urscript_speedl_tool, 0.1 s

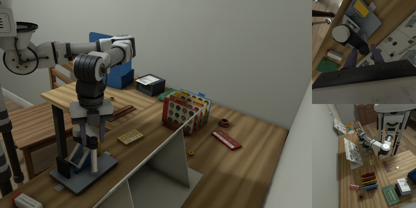R -148 456 594, 1 100 0, 94 -1 35, 39. Base. Camera 606, 4 48 88, 100 -9 0

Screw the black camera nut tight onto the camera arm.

speedl(in_tool([0.008, -0.003, -0.160, 0.00, 0.00, 0.00]), a=5)
rq_move(164)
set_base([0.000, 0.000, 0.00])
